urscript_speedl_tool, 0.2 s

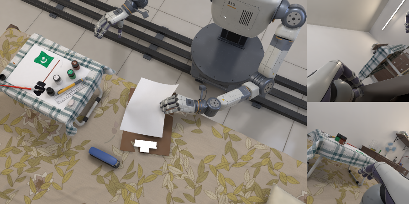R -230 1191 857, -39 81 -43, -74 -56 -37, 96, tips 15 -12 123, 21 106 124, 4 106 125, -13 107 122, -28 104 102. L 24 1265 528, -91 40 -7, 41 91 -5, 0, tips 14 -43 124, 21 -52 126, 5 -51 128, -13 -47 121, -28 -49 109. Camera 1876, -2 92 39, 100 2 0

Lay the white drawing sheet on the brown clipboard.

speedl(in_tool([0.000, 0.000, 0.000, 0.00, 0.00, 0.00]), a=5) # right
rq_move(0) # right
set_thumb([0.000, 0.000, 0.000]) # right
set_index([0.000, 0.000, 0.000]) # right
set_middle([0.000, 0.000, 0.000]) # right
set_ring([0.000, 0.000, 0.000]) # right
set_little([0.000, 0.000, 0.000]) # right
speedl(in_tool([0.002, 0.139, 0.017, -0.43, -0.01, 0.09]), a=5) # left
rq_move(255) # left
set_thumb([0.000, 0.000, 0.000]) # left
set_index([0.000, 0.000, 0.000]) # left
set_middle([0.000, 0.000, 0.000]) # left
set_ring([0.000, 0.000, 0.000]) # left
set_little([0.000, 0.000, 0.000]) # left
